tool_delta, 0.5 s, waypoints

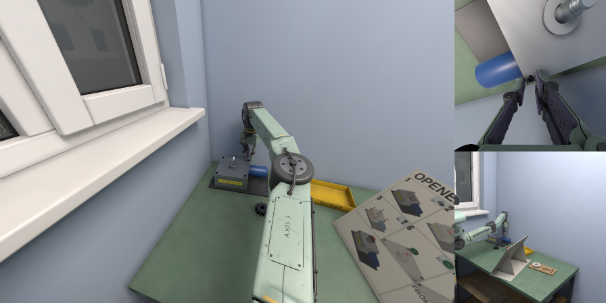R 111 432 669, 2 100 6, -82 -2 57, 16. Base. Camera 535, 0 51 86, 100 0 0

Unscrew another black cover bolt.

R504495501500500628500 B500500500
